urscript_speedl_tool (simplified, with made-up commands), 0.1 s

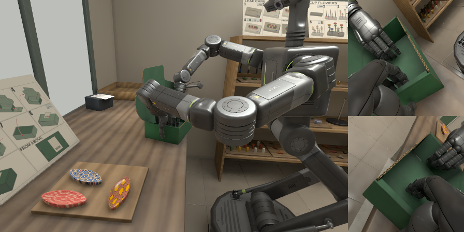R 36 366 916, -3 100 9, -20 8 -98, 90, tips 16 -4 125, 21 101 125, 4 102 125, -13 102 122, -28 100 105. L -26 352 721, 0 100 0, -34 0 -94, 32, tips 15 -26 123, 21 -73 126, 4 -74 125, -13 -73 121, -28 -71 109. Base. Camera 1167, 1 35 94, 100 -4 0

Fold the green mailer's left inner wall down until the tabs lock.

right: speedl(in_tool([0.000, 0.000, 0.000, 0.00, 0.00, 0.00]), a=5)
right: rq_move(3)
right: set_thumb([0.000, 0.000, 0.000])
right: set_index([0.000, 0.000, 0.000])
right: set_middle([0.000, 0.000, 0.000])
right: set_ring([0.000, 0.000, 0.000])
right: set_little([0.000, 0.000, 0.000])
left: speedl(in_tool([0.000, 0.000, 0.000, 0.00, 0.00, 0.00]), a=5)
left: rq_move(185)
left: set_thumb([0.000, 0.000, 0.000])
left: set_index([0.000, 0.015, 0.001])
left: set_middle([0.000, 0.012, -0.007])
left: set_ring([0.000, 0.000, 0.000])
left: set_little([0.009, 0.009, 0.000])
set_base([0.000, 0.000, 0.00])
